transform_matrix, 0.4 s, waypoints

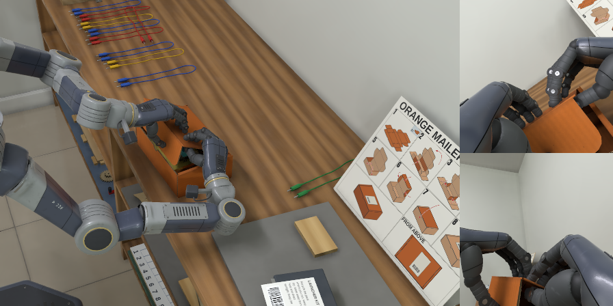R 557 -67 946, -28 94 -21, 56 34 76, 3, tips 14 34 124, 20 50 124, 2 54 122, -12 54 120, -28 53 108. L 536 -23 937, 45 6 -89, -89 -10 -45, 49, tips 14 -10 124, 21 -75 126, 4 -75 126, -12 -72 122, -28 -72 109. Base. Camera 130 -1164 1925, 34 68 -65, 91 -41 4
right matrix: -0.784 0.555 -0.279 0.557 -0.094 0.338 0.936 -0.067 0.614 0.760 -0.213 0.946; gripper: 0.003; thumb: 0.014 0.034 0.124; index: 0.020 0.050 0.124; middle: 0.002 0.054 0.122; ring: -0.012 0.054 0.120; little: -0.028 0.053 0.108
left matrix: 0.118 -0.888 0.445 0.536 -0.993 -0.103 0.059 -0.023 -0.007 -0.449 -0.893 0.937; gripper: 0.049; thumb: 0.014 -0.010 0.124; index: 0.021 -0.075 0.126; middle: 0.004 -0.075 0.126; ring: -0.012 -0.072 0.122; little: -0.028 -0.072 0.109
base: 0.000 0.000 0.000

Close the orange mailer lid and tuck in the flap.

right matrix: -0.847 0.453 -0.277 0.549 -0.104 0.370 0.923 -0.067 0.521 0.811 -0.267 0.930; gripper: 0.000; thumb: 0.022 0.070 0.106; index: 0.020 0.039 0.119; middle: 0.005 0.040 0.114; ring: -0.012 0.053 0.119; little: -0.029 0.053 0.109
left matrix: 0.120 -0.849 0.515 0.531 -0.993 -0.099 0.068 -0.024 -0.006 -0.520 -0.854 0.917; gripper: 0.033; thumb: 0.015 -0.021 0.123; index: 0.021 -0.072 0.125; middle: 0.004 -0.073 0.125; little: -0.028 -0.073 0.109
